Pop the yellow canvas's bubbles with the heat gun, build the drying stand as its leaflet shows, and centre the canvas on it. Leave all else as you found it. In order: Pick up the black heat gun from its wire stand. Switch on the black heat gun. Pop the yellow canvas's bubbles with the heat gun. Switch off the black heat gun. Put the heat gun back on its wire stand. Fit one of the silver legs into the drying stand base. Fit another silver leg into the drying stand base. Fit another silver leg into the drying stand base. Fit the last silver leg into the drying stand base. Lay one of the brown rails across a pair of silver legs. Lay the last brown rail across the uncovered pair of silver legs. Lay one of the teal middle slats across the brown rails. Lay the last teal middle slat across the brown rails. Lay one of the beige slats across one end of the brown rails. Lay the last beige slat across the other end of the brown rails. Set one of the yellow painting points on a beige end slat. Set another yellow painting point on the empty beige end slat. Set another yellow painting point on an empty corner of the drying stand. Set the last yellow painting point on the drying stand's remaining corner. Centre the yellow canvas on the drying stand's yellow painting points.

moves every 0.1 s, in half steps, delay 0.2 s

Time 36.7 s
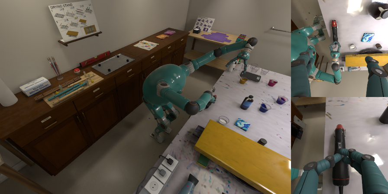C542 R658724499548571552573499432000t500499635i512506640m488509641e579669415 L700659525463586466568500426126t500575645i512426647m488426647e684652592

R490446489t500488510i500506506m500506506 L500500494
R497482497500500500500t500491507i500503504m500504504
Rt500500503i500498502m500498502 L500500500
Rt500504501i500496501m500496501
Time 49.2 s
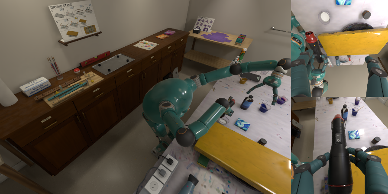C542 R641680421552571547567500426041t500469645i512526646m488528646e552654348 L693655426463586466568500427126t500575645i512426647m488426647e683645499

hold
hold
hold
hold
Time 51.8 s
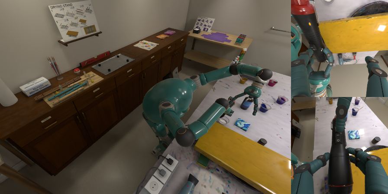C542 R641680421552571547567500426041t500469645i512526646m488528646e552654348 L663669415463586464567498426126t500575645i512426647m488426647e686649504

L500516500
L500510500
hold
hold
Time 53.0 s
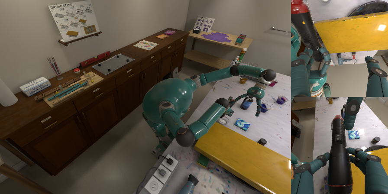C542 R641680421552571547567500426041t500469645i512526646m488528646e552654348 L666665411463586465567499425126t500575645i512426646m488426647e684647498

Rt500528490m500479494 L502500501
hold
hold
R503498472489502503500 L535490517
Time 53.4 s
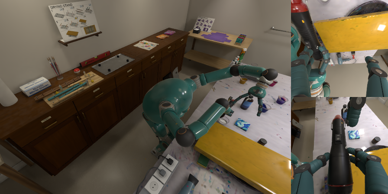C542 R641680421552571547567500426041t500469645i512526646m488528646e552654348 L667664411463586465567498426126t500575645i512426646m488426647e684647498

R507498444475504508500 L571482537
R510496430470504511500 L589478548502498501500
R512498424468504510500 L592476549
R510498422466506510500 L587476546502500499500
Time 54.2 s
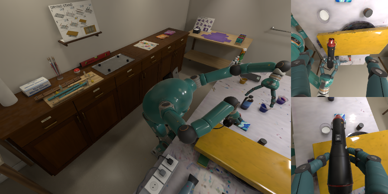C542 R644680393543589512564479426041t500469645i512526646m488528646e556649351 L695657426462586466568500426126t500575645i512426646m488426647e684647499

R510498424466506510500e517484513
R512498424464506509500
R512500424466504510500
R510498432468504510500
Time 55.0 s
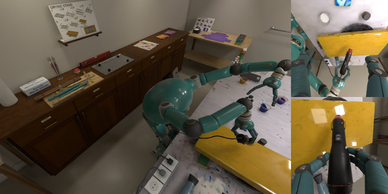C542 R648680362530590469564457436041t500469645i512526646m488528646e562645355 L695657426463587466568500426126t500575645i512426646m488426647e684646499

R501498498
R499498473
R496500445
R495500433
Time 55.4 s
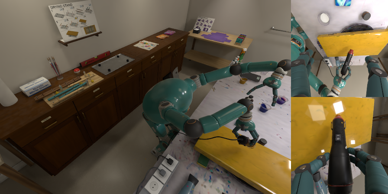C542 R648680361530590468564457437041t500469645i512526646m488528646e562645355 L695657426463587466568500426126t500575645i512426646m488426647e684646499

R495498439e485504494
R497498464
R499496489
R500498500
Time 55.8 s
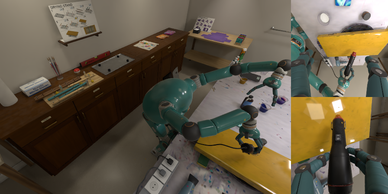C542 R647680348529590468564457436041t500469645i512526646m488528646e559647353 L695657425463587466568500426126t500575645i512426646m488426647e684646499

R504498499496500501500
R530490496484502504500
R558478491475504508500
R573474490469506508500
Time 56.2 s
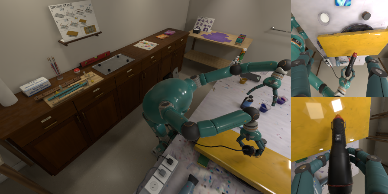C542 R648680347529589466564455437041t500469645i512526646m488528646e562646355 L695657425463587466568500426126t500575645i512426646m488426647e684646499

R567476489469506508500
R539486492480502505500
hold
R498498499
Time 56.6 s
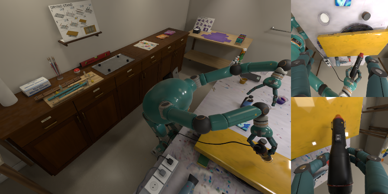C542 R662675344522582447565447445041t500469645i512526646m488528646e578644364 L695657426463587466568500426126t500575645i512426646m488426647e684646499

R503498505498500499500
R524498521492500500500
R544500536485502500500e544492538
R554502547482502499500
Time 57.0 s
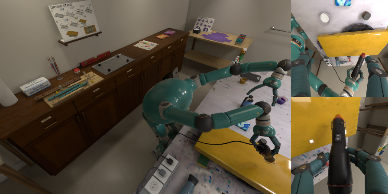C542 R664675344522581445565446446041t500469645i512526646m488528646e580644365 L694657425463587466568500426126t500575645i512426646m488426647e684646499

R557500552481502501500
R555500550481502501500
R549500542484502500500
R527500524490500499500
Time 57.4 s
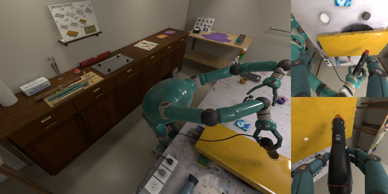C542 R675675355520573434564440453041t500469645i512526646m488528646e593644377 L695657425463587466568500426126t500575645i512426646m488426647e684646499

R508500508
hold
R503502497499500498500
R523522477497500487500
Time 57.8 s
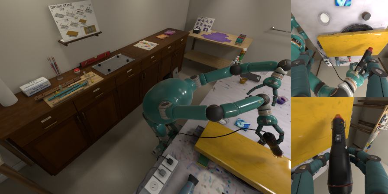C542 R680675359520568430564437457041t500469645i512526646m488528646e597645381 L695657425463587466568500426126t500575645i512426646m488426647e684646499

R541544453496500474500e502526478
R550554443496500470500e504534476
R547548448496500470500e506536477
R529530470497500481500e506522487
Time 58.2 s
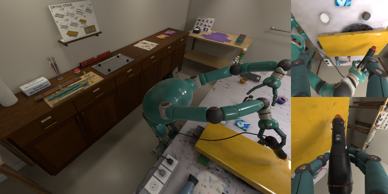C542 R689683350530563428553426458041t500469645i512526646m488528646e598650377 L695657425463587466568500426126t500575645i512426646m488426647e684646499

hold
hold
hold
R500498500
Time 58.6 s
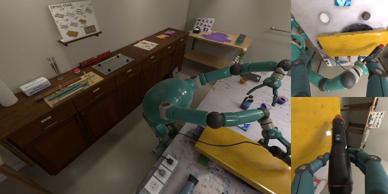C542 R692687346535559427547422459041t500469645i512526646m488528646e598653376 L695657425463587466568500426126t500575645i512426646m488426647e684646499

hold
R491498487
R472498466
R458500448
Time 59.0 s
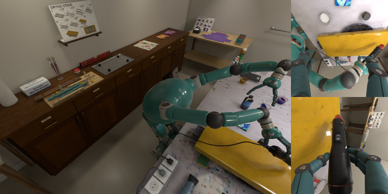C542 R692687346535559427547422459041t500469645i512526646m488528646e597653375 L695657425463587466568500426126t500575645i512426646m488426647e684646499

R451500442
R453498442
R457498445e453494465
R467500460e465494476
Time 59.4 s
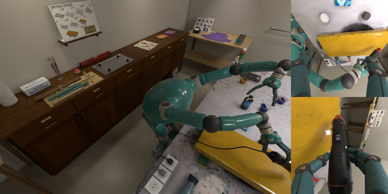C542 R682687333535559427547422459041t500469645i512526646m488528646e587652365 L695657425463587466568500426126t500575645i512426646m488426647e684646499

R484498483
hold
hold
R486492490501500504500
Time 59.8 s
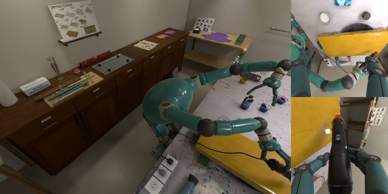C542 R678687328535559427547422459041t500469645i512526646m488528646e583652362 L695657425463587466568500426126t500575645i512426646m488426647e684646499

R456480470501500511500
R437470456503500513500
R434468454502500515500
R450476464501500513500e463486490
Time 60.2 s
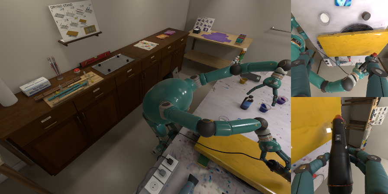C542 R670684322531562428552425458041t500469645i512526646m488528646e577650359 L695657425463587466568500426126t500575645i512426646m488426647e684646499

R477488484
hold
hold
R483494510501494502500
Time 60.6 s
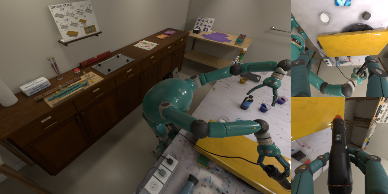C542 R663681317528564428556428458041t500469645i512526646m488528646e572648357 L695657426463587466568500426126t500575645i512426646m488426647e684646499

R451488522500486506500
R425482532499480510500
R414480535501476513500
R416480538501476511500e407506476
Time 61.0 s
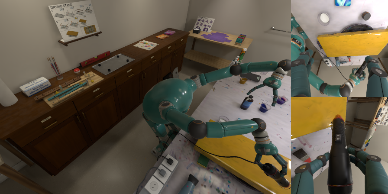C542 R654679322531565431562431463041t500469645i512526646m488528646e561647354 L695657425463587466568500426126t500575645i512426646m488426647e684646499

R420482535501478511500e417518478
R440488525502484509500e442518485
R472494511500492506500
R495498503
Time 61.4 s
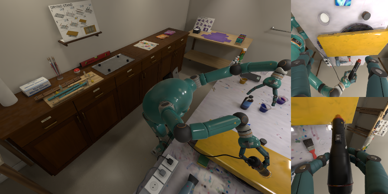C542 R638676328537568436571435473041t500469645i512526646m488528646e544649350 L695657425463587466568500426126t500575645i512426646m488426647e684646499

hold
R489498518
R472498553
R459496578
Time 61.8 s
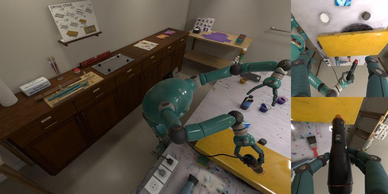C542 R636675331537568437573437474041t500469645i512526646m488528646e543649349 L695657425463587466568500426126t500575645i512426646m488426647e684646499

R457498584e489498501
R467498564e496502499
R484500529e499504498
hold
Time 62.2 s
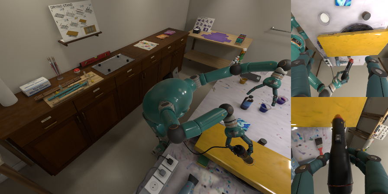C542 R628675346537568437573437475041t500469645i512526646m488528646e540649350 L695657426463587466568500426126t500575645i512426646m488426647e684646499

hold
R483498495508500502500
R449498489517498505500
R427496481524496504500
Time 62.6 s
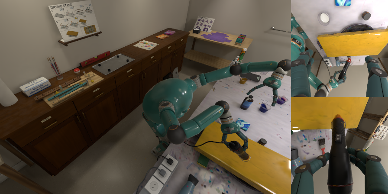C542 R627675347537569438573437474041t500469645i512526646m488528646e539650349 L695657425463587466568500426126t500575645i512426646m488426647e684646499

R421496479528496505500
R440498484521498506500
R475498493
R496498499
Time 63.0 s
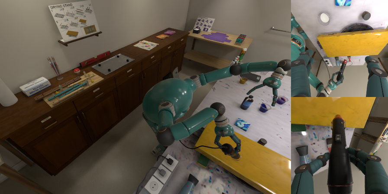C542 R611675344536580452576445465041t500469645i512526646m488528646e523654349 L694657425463587466568500426126t500575645i512426646m488426647e684646499

hold
R507498514500492500500
R519498536500478500500
R529498553500468500500
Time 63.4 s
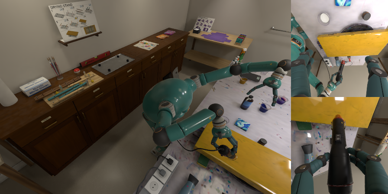C542 R610675343535581454577447465041t500469645i512526646m488528646e523654349 L695657425463587466568500426126t500575645i512426646m488426647e684646499

R535498557500466500500
R526500544500472500500
R511500520
hold
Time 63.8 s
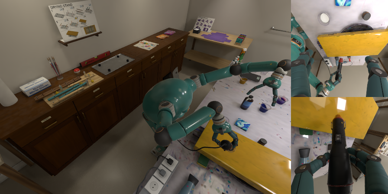C542 R617675355545581463583447485041t500469645i512526646m488528646e526654349 L695657426463587466568500426126t500575645i512426646m488426647e684646499

hold
R498504506508498502500
R497512518521496506500
R495520526529496508500
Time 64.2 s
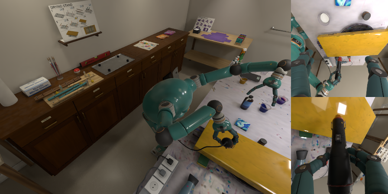C542 R617675356546582465583447485041t500469645i512526646m488528646e526654349 L695657425463587466568500426126t500575645i512426646m488426647e684646499

R495522528533496509500
R494516521525496507500
R497506510
hold
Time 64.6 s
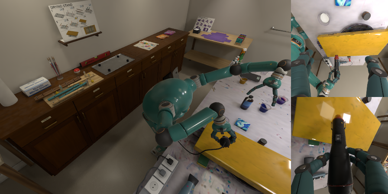C542 R616680362542590485587456477041t500469645i512526646m488528646e526655348 L695657425463587466568500426126t500575645i512426646m488426647e684646499

Rm500479495
hold
R493498496501498498500
R461492482493492496500
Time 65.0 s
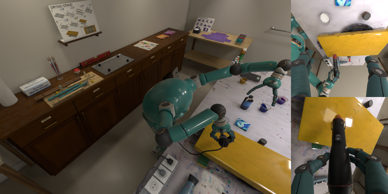C542 R616680362541590487587457477041t500469645i512526646m488528646e526655348 L695657425463587466568500426126t500575645i512426646m488426647e684646499

R429486465483486493500
R408482455479482492500
R405482454479480492500
R408484455479480492500
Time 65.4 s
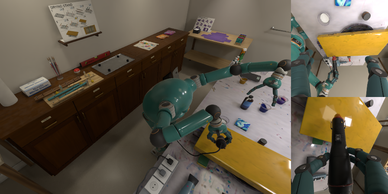C542 R606678357546587483587452487041t500469645i512526646m488528647e510660351 L695657425463587466568500426126t500575645i512426646m488426647e684646499

R420484460481482493500
R452490477488488497500
R486496492
hold
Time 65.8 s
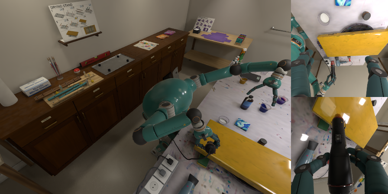C542 R587675348554581477584446506041t500469645i512526646m488528647e492668359 L694657425463587466568500426126t500575645i512426646m488426647e684646499

R503500503502502501500
R516504519510510503500
R533510533517516507500
R541514540520518509500
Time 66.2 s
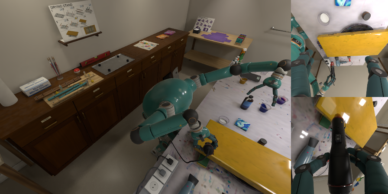C542 R587675348553582478584447506041t500469645i512526646m488528647e494667358 L695657425463587466568500426126t500575645i512426646m488426647e684646499

R541516540520520509500
R539514541521520508500
R535512538519516507500
R523508523511510505500
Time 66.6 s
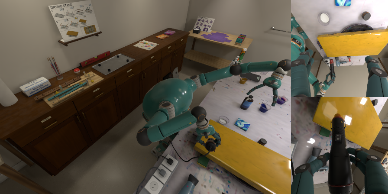C542 R597679358544589485587454483041t500469645i512526646m488528647e506662352 L695657425463587466568500426126t500575645i512426646m488426647e684646499

hold
R500498500501500498500
R503498505502500499500
R521498530513504499500e519486497
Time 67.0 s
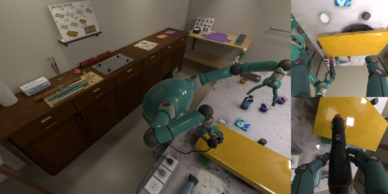C542 R600680361541590487587457477041t500469645i512526646m488528647e511660351 L695657425463587466568500426126t500575645i512426646m488426647e684646499

R542500559525510498500e537478493
R553500572532512498500
R556502577533514498500
R556500577536514497500
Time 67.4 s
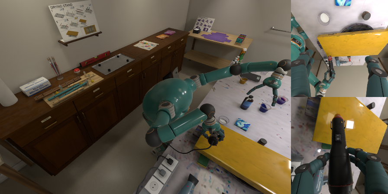C542 R606681370541591497585460467041t500469645i512526646m488528647e518657350 L695657426463587466568500426126t500575645i512426646m488426647e684646499

R554500576536512497500
R554500576534512497500
R556502577534514497500
R556502577536514497500e549490501
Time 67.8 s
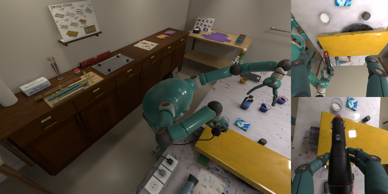C542 R620681390544588518580471447041t500469645i512526646m488528647e531654348 L695657425463587466568500426126t500575645i512426646m488426647e684646499

R554502576536512497500e549490503
R554502576534512497500e551494503
R554502576534514497500e553498504
R553502574534514497500e553502504
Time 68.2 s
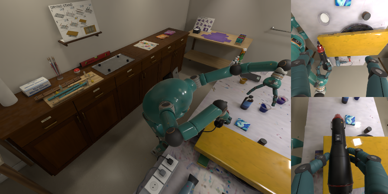C542 R631682405547581534574485435041t500469645i512526646m488528647e543652348 L695657426463587466568500426126t500575645i512426646m488426647e684646499

R547502566530512497500e547500504
R529500539518506496500e530502504
R509498513e506500502
R498498499502500499500
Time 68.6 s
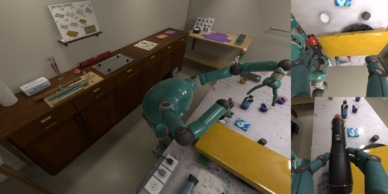C542 R642682420551572547568500426041t500469645i512526646m488528647e553652349 L695657426463587466568500426126t500575645i512426646m488426647e684646499

hold
hold
hold
hold
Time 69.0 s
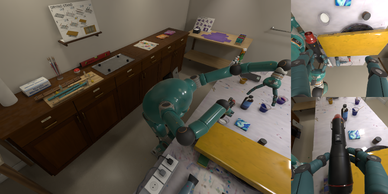C542 R642682421552571548567500426041t500469645i512526646m488528647e552652349 L695657425463587466568500426126t500575645i512426646m488426647e684646499

hold
hold
hold
hold
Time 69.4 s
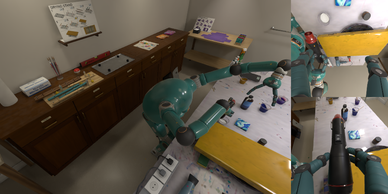C542 R642682421552571548567500426041t500469645i512526646m488528647e552652349 L695657425463587466568500426126t500575645i512426646m488426647e684646499

hold
hold
hold
hold
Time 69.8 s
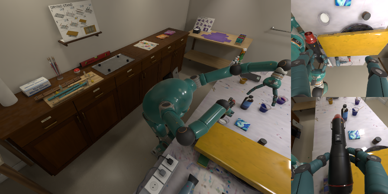C542 R642682421552571548567500426041t500469645i512526646m488528647e552652349 L695657425463587466568500426126t500575645i512426646m488426647e684646499

hold
L486502482
L468504463
L454506447
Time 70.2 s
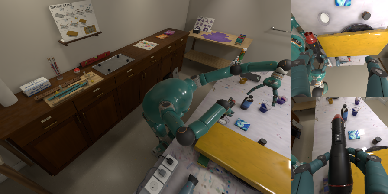C542 R642682421552571548567500426041t500469645i512526646m488528647e552652349 L694657424463587466568500426126t500575645i512426646m488426647e683646498

L450506439
L447506434
L446506436
L456506447
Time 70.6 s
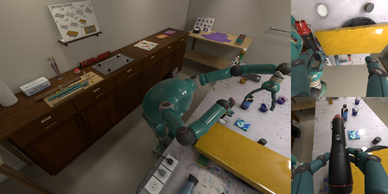C542 R642682421552571548567500426041t500469645i512526646m488528647e552652349 L684658413463587467567500426126t500575645i512426646m488426647e681646491

L468504463
L482500481
hold
L501500498
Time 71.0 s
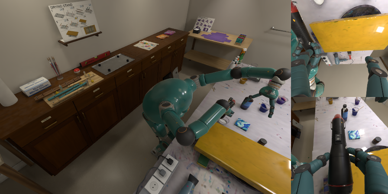C542 R642682421552571548567500426041t500469645i512526646m488528647e552652349 L676659402463587467567500426126t500575645i512426646m488426647e679645485

hold
hold
hold
L477510515498500499500
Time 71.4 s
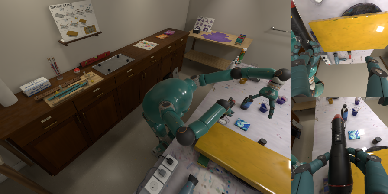C542 R642682421552571548567500426041t500469645i512526646m488528647e552652349 L676659402463587466568500426126t500575645i512426646m488426647e679645484

L454522527
L438530538498500499500e522502566
L434534538498500499500e518504565
L449538530
